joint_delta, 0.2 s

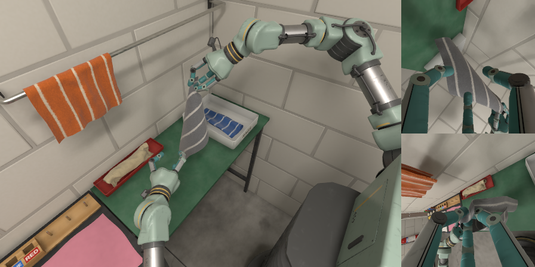R joints 127 33 -111 86 120 -55 -146, 661 -107 1228, 62 41 -67, -55 -38 -74, 0, tips 0 -9 147, 3 4 146, -6 3 148. L joints 55 39 -53 96 99 -35 -128, 638 61 1021, 52 -82 -23, 83 43 35, 60, tips 0 38 147, 33 -19 147, -33 -20 146. Torso joints 350. Base. Camera 260 355 1625, 44 -54 -72, -79 -61 -3

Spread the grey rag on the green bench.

R498503507500514490487550t500534475i466478462m540478459 L490495508494518506480500t500500500i500500500m500500500 B500500500
